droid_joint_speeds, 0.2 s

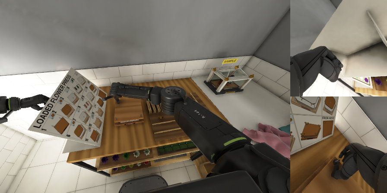R joints 76 -3 -94 57 47 -58 61, 626 103 875, 0 -1 -100, 98 21 0, 14, tips 14 21 90, 14 58 91, 5 37 62, -8 34 55, -18 33 50. L joints 73 69 -82 57 151 -69 -91, 548 434 968, 20 -34 -92, -46 80 -39, 0, tips 17 -37 68, 15 -40 104, 5 -37 63, -9 -34 56, -19 -33 51. Torso joints 725. Base. Head -10 46. Camera 134 -11 1396, 69 -12 -72, -17 -99 0

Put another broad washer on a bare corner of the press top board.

[0.06, 0.06, 0.04, 0.11, 0.04, -0.07, -0.03, 0.80, 0.000, 0.000, 0.000, 0.000, 0.000, 0.000, 0.000, 0.000, 0.000, 0.000, 0.000, 0.000, 0.000, 0.000, 0.000, 0.00, 0.00, 0.00, 0.00, 0.00, 0.00, 0.00, 0.99, 0.000, 0.000, 0.000, 0.000, 0.000, 0.000, 0.000, 0.000, 0.000, 0.000, 0.000, 0.000, 0.000, 0.000, 0.000, 0.000, 0.000, 0.000, 0.00, 0.00, 0.00]
